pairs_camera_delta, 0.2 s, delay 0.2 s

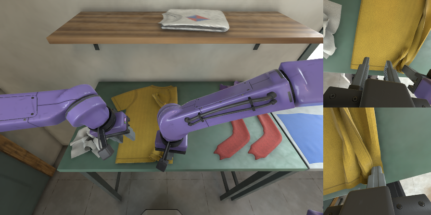R 30 173 512, 0 67 75, 99 11 -9, 0. L -120 100 478, 24 50 83, 96 -23 -14, 34. Base. Head 0 48. Camera 513, 0 -67 -74

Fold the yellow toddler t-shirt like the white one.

R: position x=+14 y=+0 z=+2 rotation rx=-0.2 ry=-1.4 rz=-1.4 | L: position x=+0 y=+0 z=+0 | base forward=+0 left=+0 turn_left=+0.0
